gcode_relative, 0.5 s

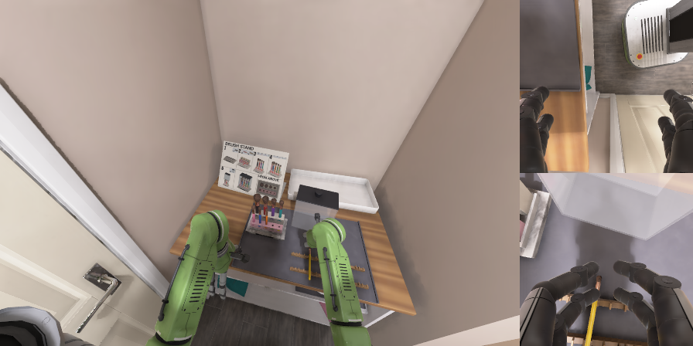R 535 -206 910, 43 -8 -90, 2 -99 10, 15, tips 18 -15 147, 18 16 147, -18 16 147, -18 -16 147. L 365 131 987, 3 -5 -100, -98 20 -4, 126, tips 18 74 147, 18 -74 147, -18 -74 147, -18 74 147. Base. Camera 118 5 1609, 78 5 -62, 6 -100 0

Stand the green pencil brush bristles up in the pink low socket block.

T1 G91 G1 X-38.4 Y-76.4 Z-16.0 A-8.0 B16.0 C-11.7 S15.4
